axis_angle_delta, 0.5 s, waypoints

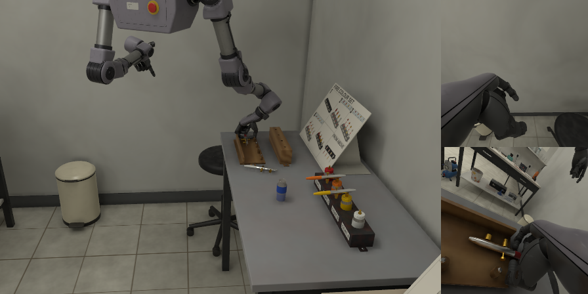R 359 -243 5, -2 3 -100, -19 98 3, 11, tips 16 28 107, 22 64 110, 5 44 75, -11 40 66, -27 37 60. L 388 300 253, 36 -30 -88, -64 -77 0, 28, tips 15 -17 125, 23 -76 126, 5 -43 74, -11 -40 66, -27 -38 59. Base. Camera -1400 -940 826, 82 39 -42, 43 -90 1

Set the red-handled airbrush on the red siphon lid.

right position: -0.1 0.2 -0.2; rotation: 0.99 0.09 -0.05 0.3; gripper: 0.3; thumb: 0.0 0.3 0.1; index: 0.0 -1.0 0.0; middle: 0.0 0.0 0.0; ring: 0.0 0.0 0.0; little: 0.0 0.0 0.0
left position: 0.0 0.1 0.0; gripper: 2.8; thumb: 0.0 0.0 0.0; index: 0.0 0.0 0.0; middle: 0.0 0.0 -0.1; ring: 0.0 0.0 0.0; little: 0.0 0.0 0.0
base: 0.0 0.0 0.0
